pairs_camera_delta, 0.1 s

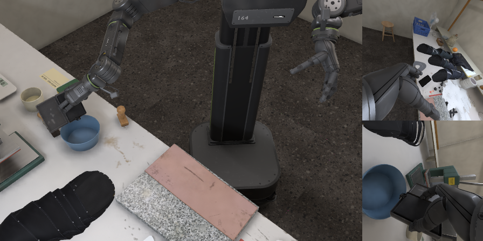R -378 -57 1358, -46 27 85, -68 51 -53, 63, tips 13 3 105, 20 75 106, 5 81 106, -8 36 47, -18 35 42. L 317 -90 963, -68 73 6, -72 -69 10, 81, tips 13 10 103, 18 -89 104, 3 -90 105, -11 -90 102, -24 -88 86. Camera 1108, -1 -67 -74

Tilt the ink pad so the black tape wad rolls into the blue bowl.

R: position x=+2 y=+1 z=-2 rotation rx=+2.5 ry=-1.7 rz=+1.6 grip=-15 thumb thumb_x=+3 thumb_y=+47 thumb_z=-12 index index_x=-2 index_y=-21 index_z=-1 middle middle_x=+0 middle_y=-29 middle_z=-5 ring ring_x=+0 ring_y=+0 ring_z=+0 little little_x=+0 little_y=+0 little_z=+1 | L: position x=+0 y=+0 z=+0 rotation rx=-0.1 ry=+0.0 rz=+0.1
